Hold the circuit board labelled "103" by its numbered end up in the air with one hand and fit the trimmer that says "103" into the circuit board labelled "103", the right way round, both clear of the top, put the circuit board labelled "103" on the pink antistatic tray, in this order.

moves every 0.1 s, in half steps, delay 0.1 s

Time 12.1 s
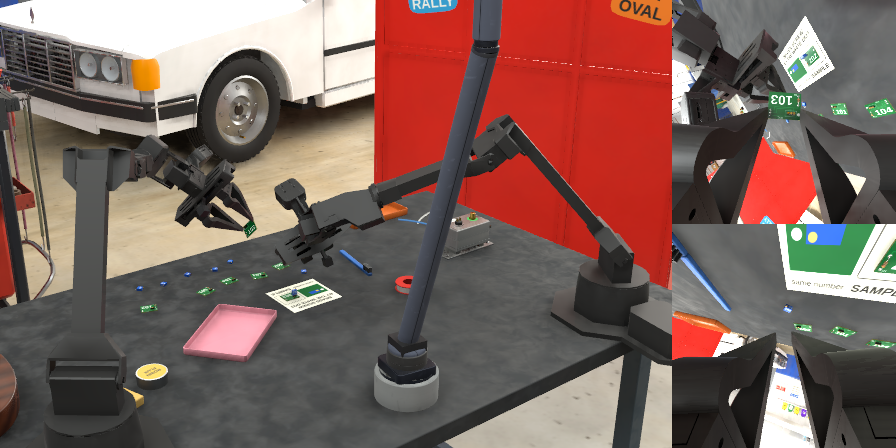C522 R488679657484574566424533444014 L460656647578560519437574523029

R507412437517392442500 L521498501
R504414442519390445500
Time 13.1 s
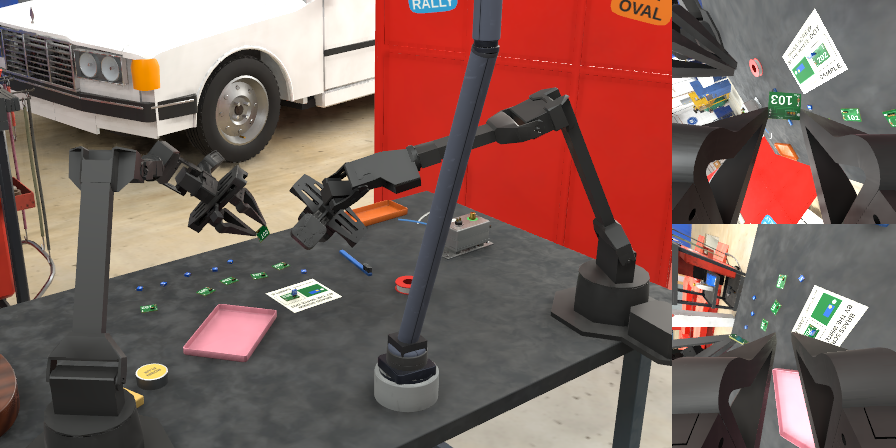C522 R487661636458578547579556477014 L463658646578559520438575523029

R423432488547402479500
R419444499543420486500
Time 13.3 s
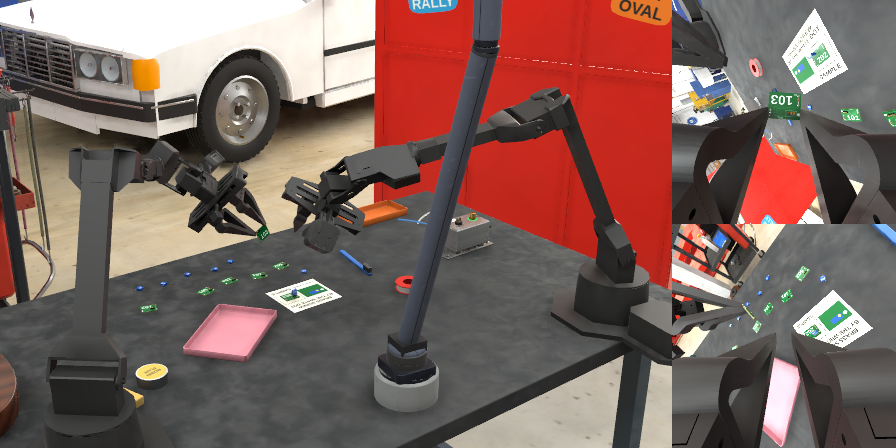C522 R483658634453577544586551504014 L463658646578559520438575523029

R429464512531446493500
R444474517518470500500
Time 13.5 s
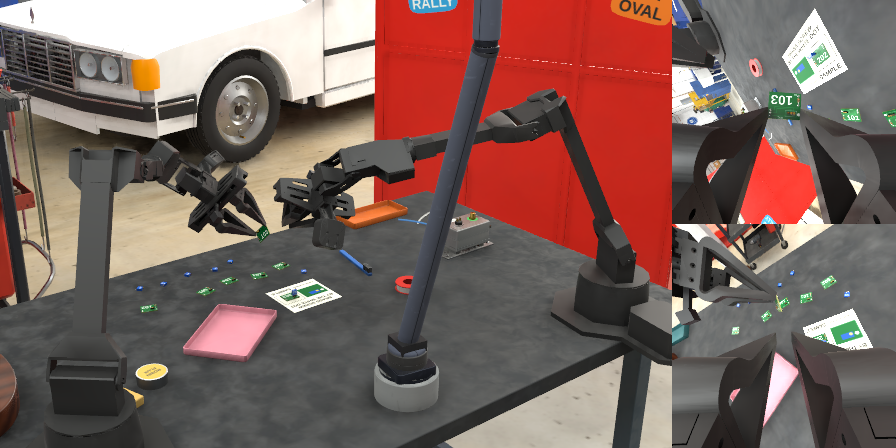C522 R477654633447575540584542533014 L463658646578559520438575523029

R465480514
hold
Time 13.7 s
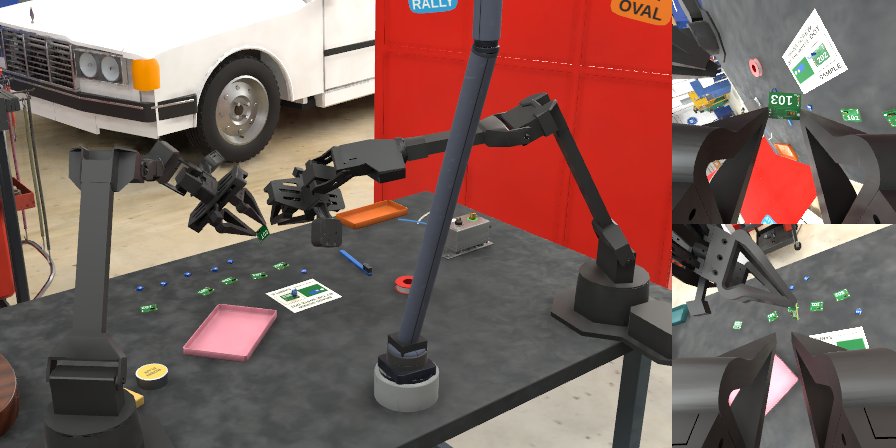C522 R472654635444573539581537546014 L463658646578559520438575523029

R487478503501498507500
hold
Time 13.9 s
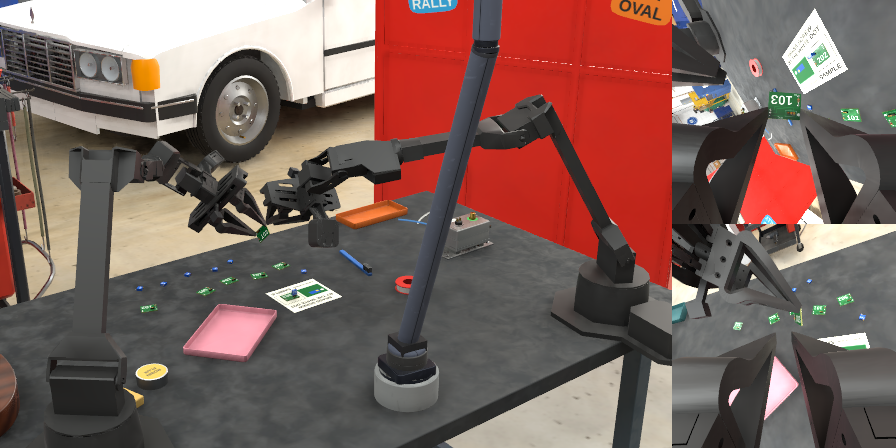C522 R471654635444573539580537547014 L463658646578559520438575523029

hold
hold
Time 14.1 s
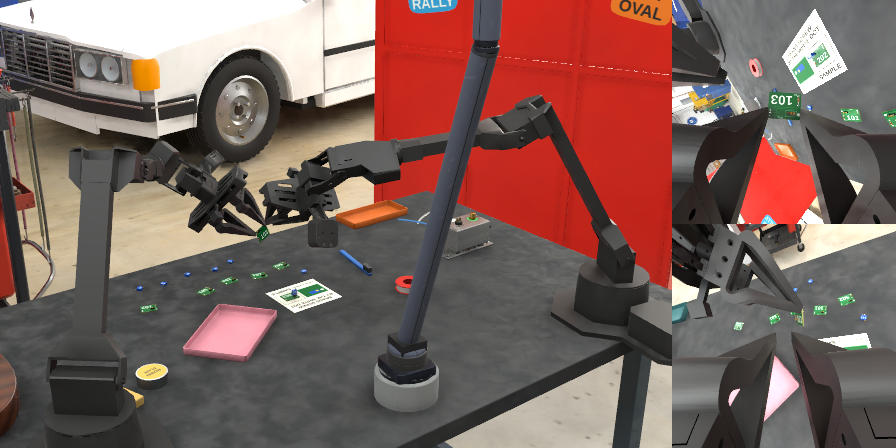C522 R471654635443573539580537547014 L463658646578559520438575523029

hold
R499468508500498510500
R503460516500496516500
R504466527501492520500
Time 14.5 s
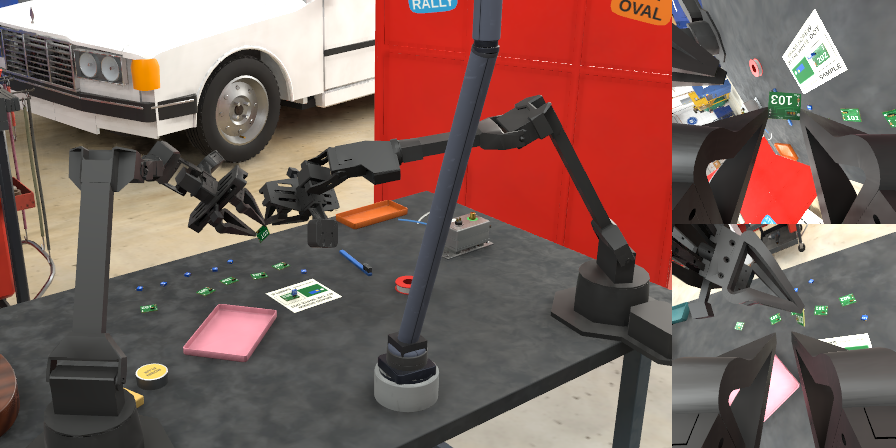C522 R471654635443572539580537548014 L463658646578559520438575523029

R503468539500488526500
R497488544500486526500
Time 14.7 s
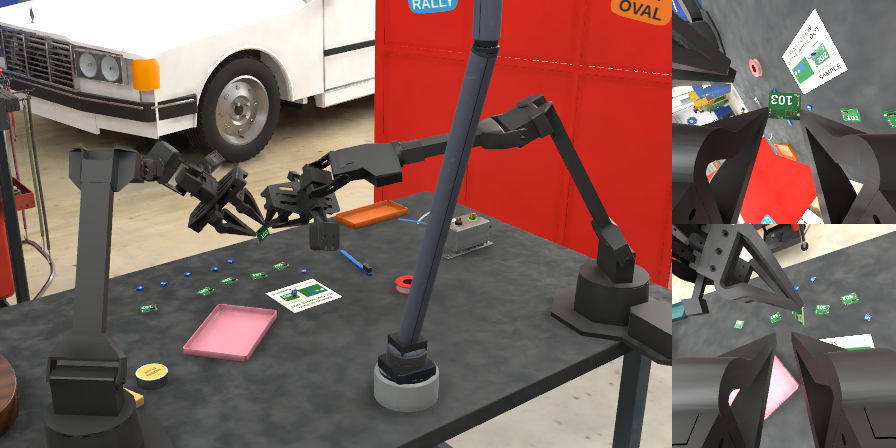C522 R471656636441571537578539549014 L463658646578559520438575523029

R492510543499486521500
R484508537
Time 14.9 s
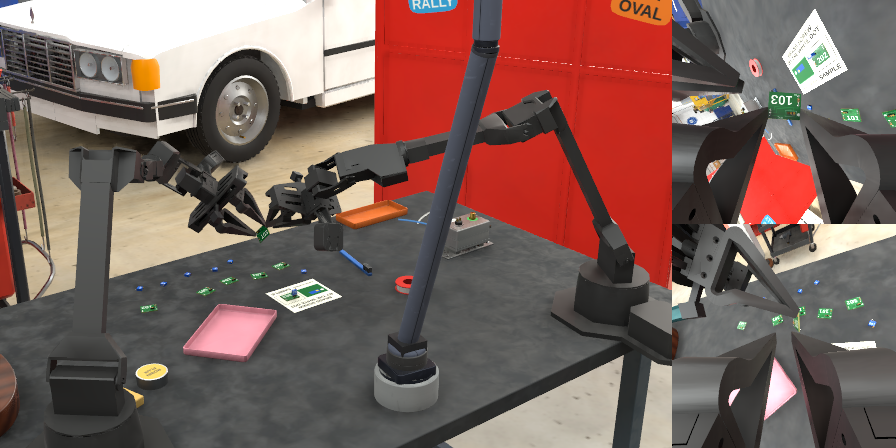C522 R471657639436568535574543552014 L463658646578559520438575523029

R477496529500494513500
R478494518
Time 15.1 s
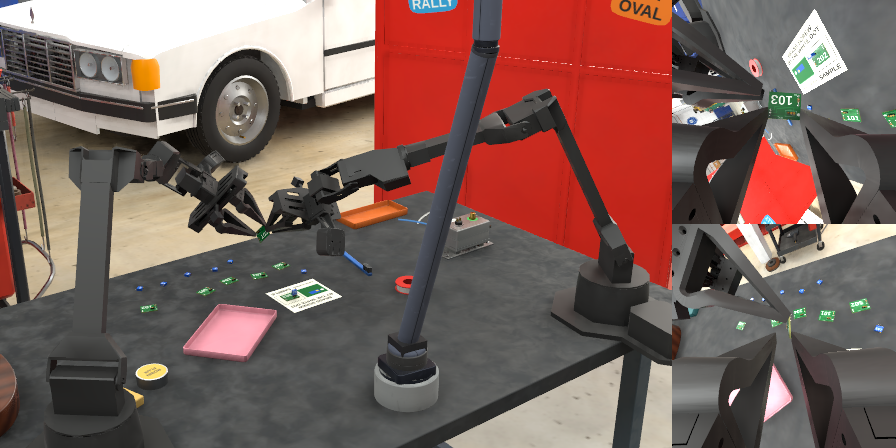C522 R470659643432566533571546554014 L463658646578559520438575523029

R480496511501498507500
R482484507
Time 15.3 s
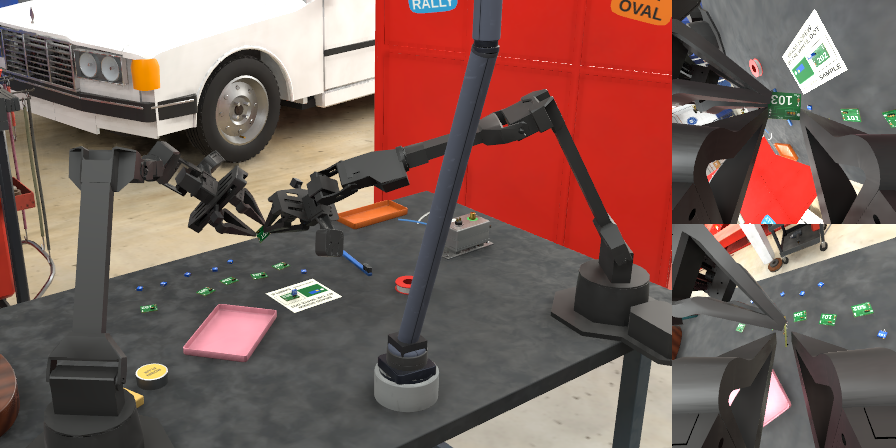C522 R469661645431565532570546555014 L463658646578559520438575523029

hold
hold
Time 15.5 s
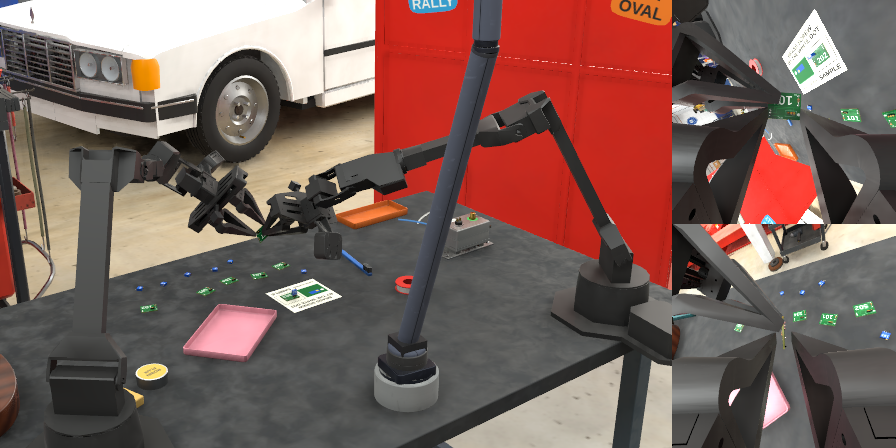C522 R468662645431565532569547555014 L463658646578559520438575523029

hold
hold
hold
